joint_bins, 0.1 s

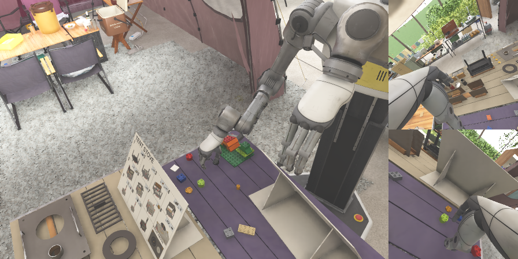R joints -11 22 -12 110 -1 -62 36, 477 -380 88, 1 0 -100, 96 -28 1, 27, tips 14 21 134, 16 81 135, 7 47 80, -11 43 71. L joints 91 44 -59 110 66 -97 80, 659 45 623, 0 0 -100, -100 0 0, 104, tips 9 10 133, 25 -112 135, 7 -113 135, -11 -113 131. Torso joints 841. Base. Camera 1090 192 1057, -51 -54 -67, -68 73 -7

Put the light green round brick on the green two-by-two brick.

133 128 128 121 130 130 128 65 128 128 128 128 128 128 128 128 128 128 128 128 128 128 128 128 128 128 128 255 128 128 128 128 128 128 128 128 128 128 128 128 128 128 128 128
